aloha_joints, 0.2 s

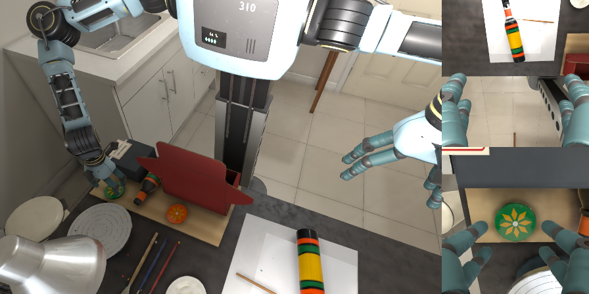R joints 64 57 -108 95 68 -53 -42, 401 -290 63, 0 0 -100, -1 100 0, 62, tips 19 -40 131, 19 39 131, -19 39 131, -19 -39 131. L joints 119 90 -99 121 101 -108 123, 357 378 445, 0 0 -100, 0 -100 0, 112, tips 19 66 131, 19 -66 131, -19 -66 131, -19 66 131. Torso joints 819. Base. Camera 678 189 785, -61 -21 -76, -38 93 4
[2.085, 1.565, -1.719, 2.107, 1.767, -1.881, 2.144, 1.00, 0.019, 0.066, 0.131, 0.019, -0.066, 0.131, -0.019, -0.066, 0.131, -0.019, 0.066, 0.131, 1.121, 0.990, -1.885, 1.665, 1.193, -0.928, -0.741, 0.56, 0.019, -0.040, 0.131, 0.019, 0.039, 0.131, -0.019, 0.039, 0.131, -0.019, -0.039, 0.131, 0.819, 0.000, 0.000, 0.000]

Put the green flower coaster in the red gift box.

[2.085, 1.564, -1.719, 2.106, 1.767, -1.881, 2.144, 1.00, 0.019, 0.066, 0.131, 0.019, -0.066, 0.131, -0.019, -0.066, 0.131, -0.019, 0.066, 0.131, 1.059, 0.935, -1.894, 1.577, 1.172, -0.864, -0.740, 0.59, 0.019, -0.041, 0.131, 0.019, 0.041, 0.131, -0.019, 0.041, 0.131, -0.019, -0.041, 0.131, 0.819, 0.000, 0.000, 0.000]
